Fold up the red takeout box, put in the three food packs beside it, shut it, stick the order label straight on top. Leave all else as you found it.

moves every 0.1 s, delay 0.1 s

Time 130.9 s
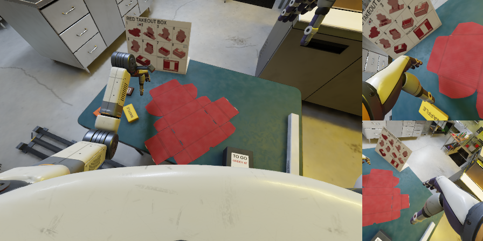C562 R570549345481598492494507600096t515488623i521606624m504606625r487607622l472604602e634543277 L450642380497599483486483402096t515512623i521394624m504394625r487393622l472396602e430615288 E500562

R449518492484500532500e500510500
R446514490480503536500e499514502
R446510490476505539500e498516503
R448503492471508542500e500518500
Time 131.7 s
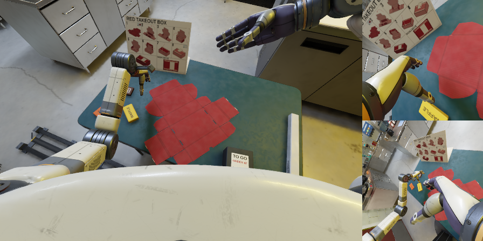C562 R530552338411523461478552582096t515488623i521606624m504606625r487607622l472604602e633554278 L450643380497599483486483402096t515512623i521394624m504394625r487393622l472396602e430615288 E500562

R491501533445524546500e498524496
R502513542441527545500e498527494
R510526549440528543500e496527496
R513539551440528542500e493530499
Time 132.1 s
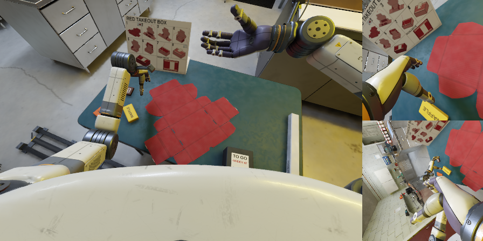C562 R525550353416446509453580538096t515488623i521606624m504606625r487607622l472604602e631566277 L450642380497599483486483402096t515512623i521394624m504394625r487393622l472396602e430615288 E500562

R515552549442528539500e489533501
R515569542441529537500
R515587531440530533500
R513602514439529529500e484539495
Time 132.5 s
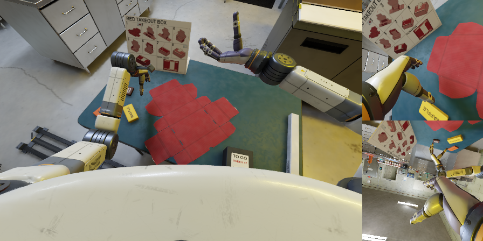C562 R532572374462450578422563503096t515488623i521606624m504606625r487607622l472604602e627579277 L450642380497599483486483402096t515512623i521394624m504394625r487393622l472396602e430615288 E500562

R509615494437528526500e483539492
R504620474435526522500e482540489
R500608464440525518500e480537490
R500580471449523514500e476535494
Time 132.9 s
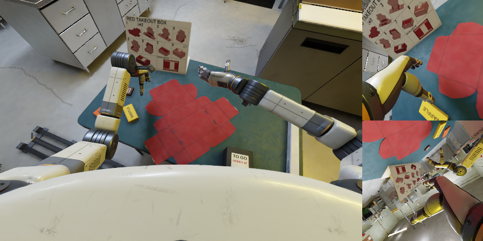C562 R537617371502521598406532495096t515488623i521606624m504606625r487607622l472604602e620593274 L450642380497599483486483402096t515512623i521394624m504394625r487393622l472396602e430615288 E500562

R501550487459523511500e470534501
R503528500466521509500e466532505
R502519501469518509500e464531506
R500517495470515510500e464528504
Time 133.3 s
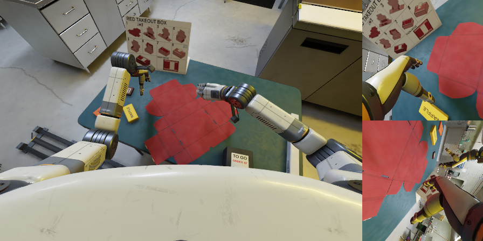C562 R538638365519569570402518509096t515488623i521606624m504606625r487607622l472604602e608606274 L450642380497599483486483402096t515512623i521394624m504394625r487393622l472396602e430615288 E500562

R496515488472512510500e466525502
R493512483473509510500e468521501
R492510481474507510500e470518500
R491508480476505510500e473516499
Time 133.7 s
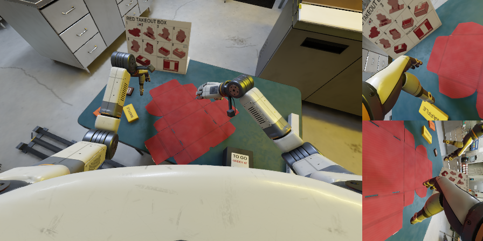C562 R537644359516592537402510518096t515488623i521606624m504606625r487607622l472604602e596614275 L450642380497599483486483402096t515512623i521394624m504394625r487393622l472396602e430615288 E500562

R491507481479503509500e476513498
R492504482482501509500e479511498
R493502485486501507500e483508498
R494501487489500506500e486507498
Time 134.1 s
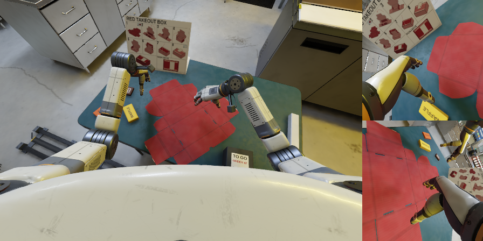C562 R533647352507599513402504519096t515488623i521606624m504606625r487607622l472604602e589618274 L450642380497599483486483402096t515512623i521394624m504394625r487393622l472396602e430615288 E500562

R495500490492500504500e490505499
R497500494494500503500e494503500
Re497501500
hold
